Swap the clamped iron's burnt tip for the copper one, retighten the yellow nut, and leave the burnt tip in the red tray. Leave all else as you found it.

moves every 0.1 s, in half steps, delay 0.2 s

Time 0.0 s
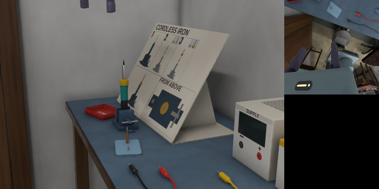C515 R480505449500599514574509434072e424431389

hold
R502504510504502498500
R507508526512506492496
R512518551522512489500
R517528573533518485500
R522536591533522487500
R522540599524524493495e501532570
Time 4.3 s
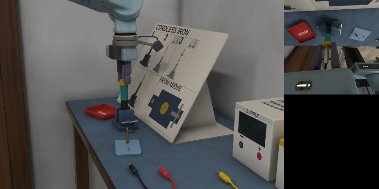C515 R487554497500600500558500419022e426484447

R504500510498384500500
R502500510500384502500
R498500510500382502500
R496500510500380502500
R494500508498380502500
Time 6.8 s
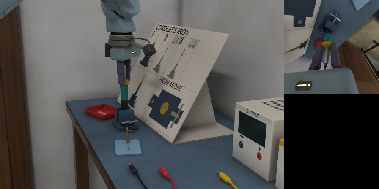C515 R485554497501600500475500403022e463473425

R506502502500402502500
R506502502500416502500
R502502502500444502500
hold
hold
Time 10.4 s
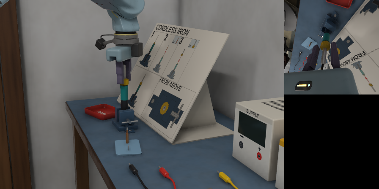C515 R487554503500600500550500586033e442479440

R507500484500620498500
R505500484500618498500
R501502484500618500500
R497500484502620498500
R493498486500616498500
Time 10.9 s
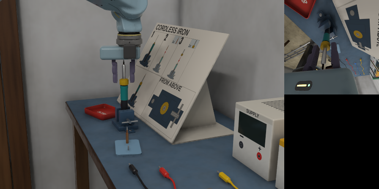C515 R489554499500600500600500492033e436480443

R490498492500604500500
R490500496500586500500
R492500498500552498500
R498500498500518498500
hold
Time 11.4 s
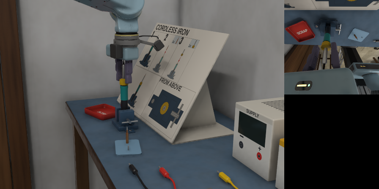C515 R487554497500600500551500414033e426483446

hold
R498502502500498500495
R498502504500500500466
R500502502500500500500
R502500498
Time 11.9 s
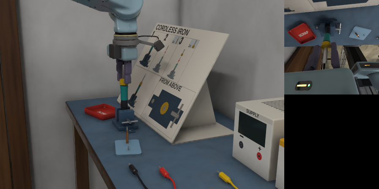C515 R487554497500600500550500413026e426483446

hold
R502500498500494500500
R504500500500466500500
R506500502500432500500
R506500506500404502500
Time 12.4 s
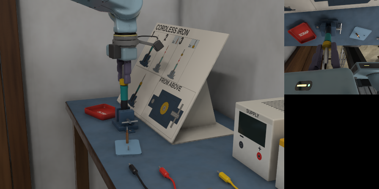C515 R487554497500600500554500416022e426483447

R506500508500388502500
R504500508500382502500
R502500508498382502500
R500500508498384502500e526496489
R498500508500382502500
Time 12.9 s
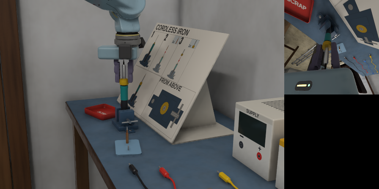C515 R488554500500600501600500496022e434480443

R496500508500380502500
R494500506498380502500
R492500504498382502500
R492500502498380502500
R492500500500382500500
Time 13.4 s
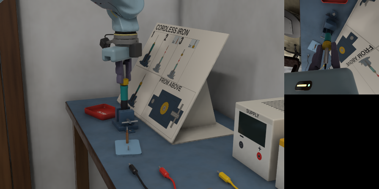C515 R487554502500600500548500588022e441478440

R492500498500382500500
R492500496500384500500
R494500494500386500500
R496500492500388500500
R498500490500388500500
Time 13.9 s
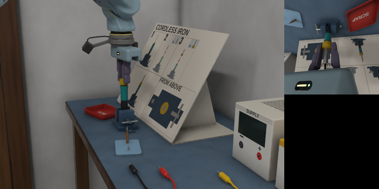C515 R483554502500600500435500576022e448474435

R500498490500386500500
R500498490500388500500
R502498490500388500500
R504498490500392502500
R506498492500392502500
